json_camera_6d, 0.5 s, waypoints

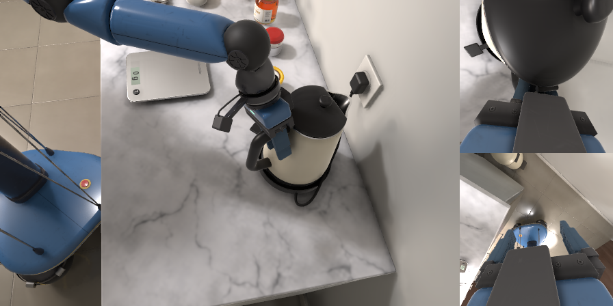R -320 330 386, -4 44 90, -57 73 -38, 94. L 96 -13 647, 32 67 67, 41 54 -74, 29. Camera 1645, 3 -44 -90
{"right": {"position": [-0.320, 0.330, 0.386], "rotation": [0.818, 0.528, -0.227, -0.574, 0.725, -0.381], "gripper": 0.094}, "left": {"position": [0.096, -0.013, 0.647], "rotation": [0.856, -0.508, 0.097, 0.406, 0.542, -0.736], "gripper": 0.029}}

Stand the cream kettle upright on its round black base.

{"right": {"position": [-0.323, 0.329, 0.385], "rotation": [0.819, 0.527, -0.229, -0.574, 0.726, -0.379], "gripper": 0.094}, "left": {"position": [0.095, -0.011, 0.652], "rotation": [0.857, -0.508, 0.091, 0.404, 0.552, -0.729], "gripper": 0.056}}
